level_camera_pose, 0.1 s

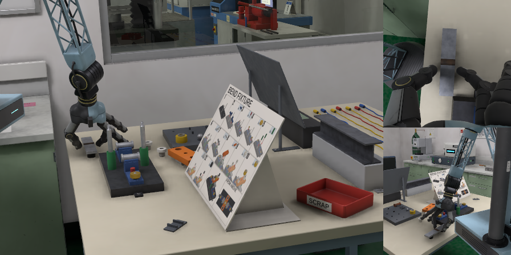R -372 598 1968, -12 90 41, 96 0 27, 45, tips 0 -35 176, 30 125 156, 0 33 178, -30 119 162. Base. Camera 642, -1 27 96, 100 4 0
R407649742488590541596500527045t500500500i500500500m500500500r500500500 B500500500

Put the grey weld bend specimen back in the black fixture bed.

R407652743488590541596500527036t500505500m500495500r500506494
